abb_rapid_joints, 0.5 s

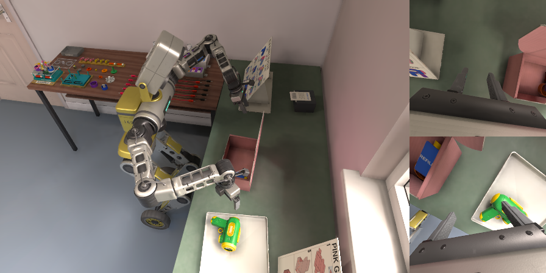R joints 102 66 -94 96 95 -92 -18, 457 -357 888, 6 2 -100, 74 -68 3, 104. L joints 116 47 -107 115 85 -74 65, 476 167 921, 42 -3 -91, -7 -100 0, 44. Torso joints 285. Base. Camera 529 -945 1942, -17 64 -75, 98 20 -5
T_ROB_R: MoveAbsJ [101.6,66.0,-94.4,95.5,94.9,-92.2,-18.0], vmax, fine, tool0;
T_ROB_R: g_MoveTo 104.0;
T_ROB_L: MoveAbsJ [115.8,46.5,-106.6,114.5,84.5,-73.9,64.6], vmax, fine, tool0;
T_ROB_L: g_MoveTo 44.1;
Set_torso [285.3];
Set_base [0.0,0.0,0.0];

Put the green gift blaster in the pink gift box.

T_ROB_R: MoveAbsJ [100.4,64.9,-96.8,68.4,93.0,-93.8,-80.0], vmax, fine, tool0;
T_ROB_L: MoveAbsJ [116.0,46.5,-106.4,114.5,84.8,-74.1,64.5], vmax, fine, tool0;
Set_torso [283.5];
